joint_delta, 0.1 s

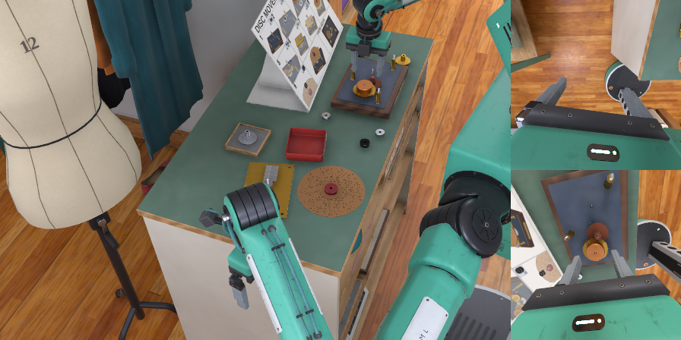R joints 113 54 -115 112 -79 81 -47, 533 -279 110, -1 -1 -100, -98 -20 1, 58. L joints -51 84 79 125 104 -115 33, 348 489 224, 0 0 -100, 0 -100 0, 110. Torso joints 608. Base. Camera -75 965 1209, 44 -52 -73, -82 -57 -9

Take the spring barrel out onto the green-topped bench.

R483490499502488483513500 L500500500501501500500500 B500500500
